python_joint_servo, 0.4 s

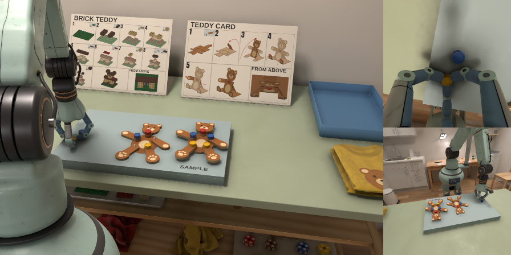R joints -14 38 113 -5 21 126, 418 111 32, 0 0 -100, -31 -95 0, 15, tips 0 -16 131, 13 7 131, -14 8 131. Torso joints 275. Base. Camera -500 -330 657, 86 8 -51, 10 -99 1
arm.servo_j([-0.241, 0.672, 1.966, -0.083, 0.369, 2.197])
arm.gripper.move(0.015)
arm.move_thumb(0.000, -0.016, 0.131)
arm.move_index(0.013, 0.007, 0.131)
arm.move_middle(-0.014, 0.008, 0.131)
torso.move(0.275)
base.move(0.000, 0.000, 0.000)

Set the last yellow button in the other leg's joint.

arm.servo_j([-0.196, 0.590, 2.007, -0.059, 0.407, 2.124])
arm.gripper.move(0.000)
arm.move_thumb(0.000, -0.012, 0.129)
arm.move_index(0.007, 0.004, 0.128)
arm.move_middle(-0.008, 0.004, 0.128)
